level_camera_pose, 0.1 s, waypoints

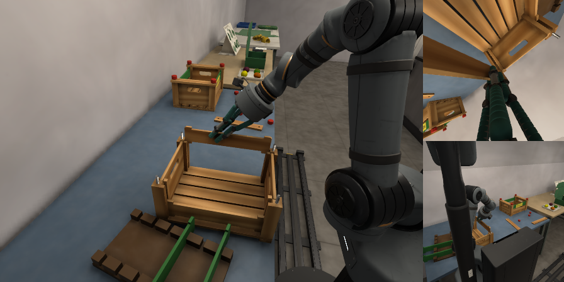R 26 395 608, -62 77 12, -19 1 -98, 13. Base. Camera 1361, 2 56 83, 100 -3 0
R507599402438577512481501402013 B500500500

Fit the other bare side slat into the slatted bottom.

R507599402438577512481501402000
